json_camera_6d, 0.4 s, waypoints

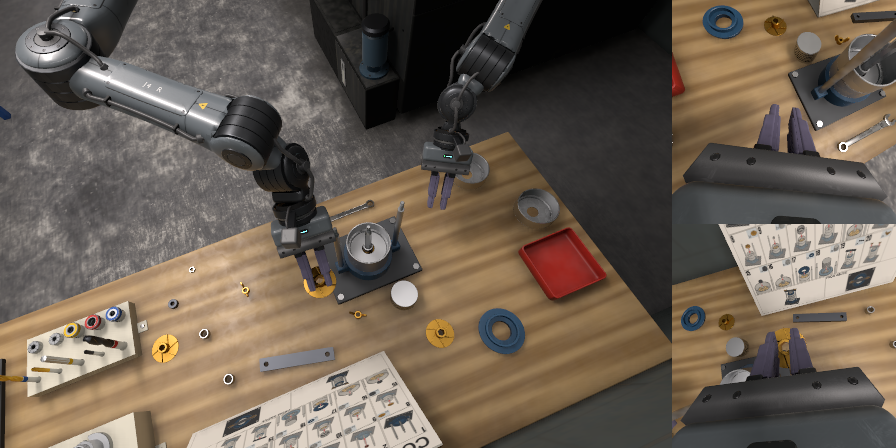R -30 97 636, 25 87 42, -95 30 -6, 19. L 221 -49 791, -7 90 43, -98 -15 15, 16. Base. Camera 821, -7 -42 -90
{"right": {"position": [-0.030, 0.097, 0.636], "rotation": [0.181, 0.385, -0.905, -0.952, 0.300, -0.063], "gripper": 0.019}, "left": {"position": [0.221, -0.049, 0.791], "rotation": [-0.197, 0.414, -0.889, -0.978, -0.148, 0.148], "gripper": 0.016}, "base": [0.000, 0.000, 0.000]}

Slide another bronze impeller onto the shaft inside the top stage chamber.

{"right": {"position": [0.056, 0.009, 0.642], "rotation": [0.228, 0.367, -0.902, -0.930, 0.356, -0.090], "gripper": 0.000}, "left": {"position": [0.363, -0.066, 0.819], "rotation": [-0.174, 0.417, -0.892, -0.983, -0.122, 0.135], "gripper": 0.016}, "base": [0.000, 0.000, 0.000]}
